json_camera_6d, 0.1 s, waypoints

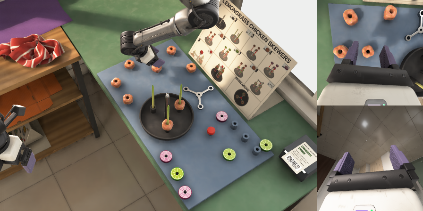R -372 142 891, 0 55 84, 99 11 -7, 94. L -6 -199 1485, 60 22 77, 37 77 -51, 56. Base. Camera 1219, 0 -55 -84
{"right": {"position": [-0.372, 0.142, 0.891], "rotation": [0.129, -0.829, 0.544, 0.992, 0.108, -0.071], "gripper": 0.094}, "left": {"position": [-0.006, -0.199, 1.485], "rotation": [0.711, -0.593, -0.379, 0.374, 0.774, -0.511], "gripper": 0.056}, "base": [0.000, 0.000, 0.000]}

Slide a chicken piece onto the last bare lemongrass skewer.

{"right": {"position": [-0.372, 0.142, 0.891], "rotation": [0.129, -0.829, 0.544, 0.992, 0.108, -0.071], "gripper": 0.094}, "left": {"position": [-0.007, -0.196, 1.490], "rotation": [0.711, -0.597, -0.372, 0.384, 0.772, -0.506], "gripper": 0.056}, "base": [0.000, 0.000, -0.001]}
